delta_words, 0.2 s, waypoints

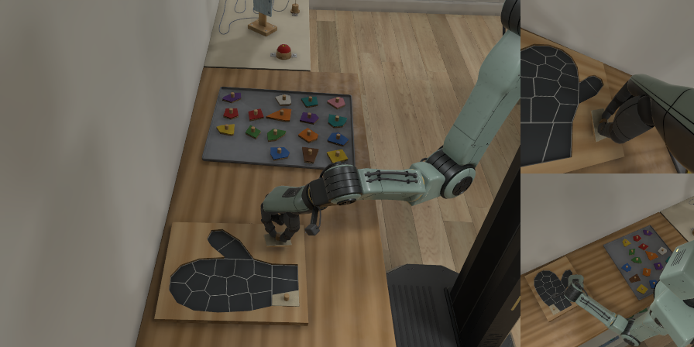R 53 981 800, -3 100 2, -85 -4 53, 0, tips 19 42 149, 21 70 150, 8 53 86, -13 49 76. Base. Camera 1046, 1 70 72, 100 -1 0

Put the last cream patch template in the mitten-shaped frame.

R right 10 down 4 near 45 cw 7 close 1t500502499i500498499m500500500r500500500 B500500500
